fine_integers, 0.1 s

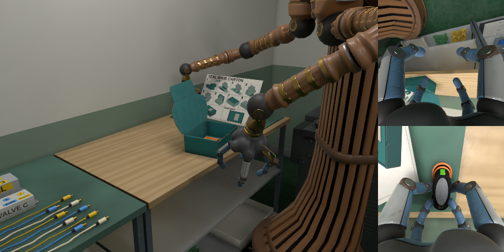R 715 -502 48, -1 0 -100, 98 18 -1, 49, tips 0 -33 177, 29 4 178, 3 35 176, -39 -3 177. L 422 467 129, 13 -37 -92, 11 93 -36, 109, tips 0 64 179, 64 0 179, 0 -64 179, -65 0 179. Base. Camera 516 1480 642, 9 -94 -33, -100 -9 -1
71489,-50163,4797,-20052,-24130,54,4882,0,-3324,17734,2882,417,17778,309,3517,17599,-3855,-292,17706,42246,46691,12942,1315,29333,-5599,10895,0,6432,17906,6418,-11,17895,-2,-6424,17897,-6465,18,17881,0,0,0

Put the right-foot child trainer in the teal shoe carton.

71533,-50193,6035,-20050,-24120,57,3382,0,-2071,17165,741,-400,16681,-239,2334,17085,-1971,218,16960,42223,46681,12963,1315,29331,-5601,10954,0,6459,17910,6457,-11,17900,-2,-6462,17901,-6503,18,17885,5,-15,1
